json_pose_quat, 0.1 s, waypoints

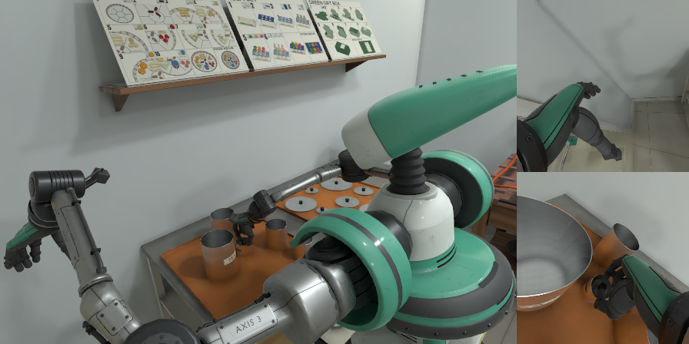R 556 64 47, 4 5 -100, 100 -6 4, 7, tips 17 31 107, 18 61 109, 6 45 63, -10 43 56, -22 42 51. L 470 575 292, 1 0 -100, -85 -53 -1, 96, tips 15 21 118, 21 -114 119, 4 -115 120, -12 -115 117, -28 -112 97. Base. Camera -188 558 664, 73 -58 -37, -64 -76 -7
{"right": {"position": [0.556, 0.064, 0.047], "rotation": [0.002, -0.727, -0.686, -0.032], "gripper": 0.007, "thumb": [0.017, 0.031, 0.107], "index": [0.018, 0.061, 0.109], "middle": [0.006, 0.045, 0.063], "ring": [-0.010, 0.043, 0.056], "little": [-0.022, 0.042, 0.051]}, "left": {"position": [0.470, 0.575, 0.292], "rotation": [0.002, -0.874, 0.486, -0.002], "gripper": 0.096, "thumb": [0.015, 0.021, 0.118], "index": [0.021, -0.114, 0.119], "middle": [0.004, -0.115, 0.120], "ring": [-0.012, -0.115, 0.117], "little": [-0.028, -0.112, 0.097]}, "base": [0.000, 0.000, 0.000]}

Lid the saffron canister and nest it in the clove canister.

{"right": {"position": [0.556, 0.064, 0.057], "rotation": [0.004, -0.725, -0.688, -0.029], "gripper": 0.015, "thumb": [0.017, 0.024, 0.106], "index": [0.017, 0.068, 0.108], "middle": [0.006, 0.044, 0.067], "ring": [-0.010, 0.043, 0.058], "little": [-0.022, 0.041, 0.052]}, "left": {"position": [0.469, 0.576, 0.292], "rotation": [0.005, -0.874, 0.486, -0.001], "little": [-0.028, -0.113, 0.096]}}
